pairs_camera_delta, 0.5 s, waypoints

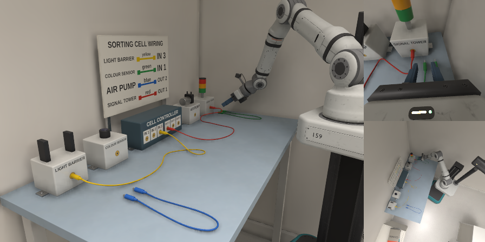R 242 -97 1517, -68 48 56, 50 -25 83, 34. Base. Camera 406, -1 -96 -29

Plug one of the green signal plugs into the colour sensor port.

position x=-19 y=+44 z=+20 rotation rx=+0.0 ry=+0.5 rz=+0.1 | base forward=+0 left=+0 turn_left=+0.0
